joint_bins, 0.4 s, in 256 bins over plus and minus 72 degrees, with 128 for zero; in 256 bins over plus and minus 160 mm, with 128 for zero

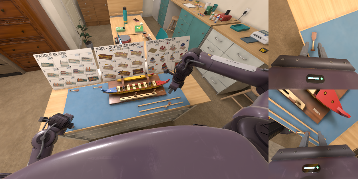R joints 75 72 -86 107 -81 -8 -100, 414 -350 127, 0 0 -100, 69 -72 0, 30. L joints -33 24 14 125 -26 -84 -86, 334 396 57, 19 41 -89, 91 -42 0, 30. Torso joints 785. Base. Camera 122 -15 683, 53 -11 -84, -20 -98 0

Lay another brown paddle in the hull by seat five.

128 128 128 128 128 128 128 69 128 128 127 128 128 128 129 69 128 128 128 128
